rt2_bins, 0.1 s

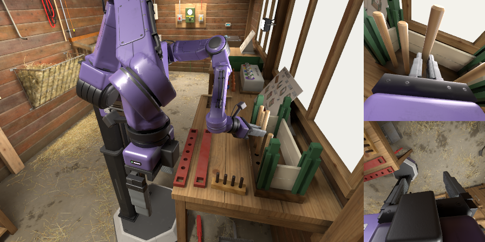R 367 -459 328, 0 0 -100, 0 -100 0, 94. L 586 47 171, 83 44 -33, 47 -89 0, 17. Base. Camera 505 -679 638, -30 80 -53, 94 34 -2

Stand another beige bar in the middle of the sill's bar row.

0 128 128 128 128 128 128 0 128 128 125 128 128 128 255 128 128 128
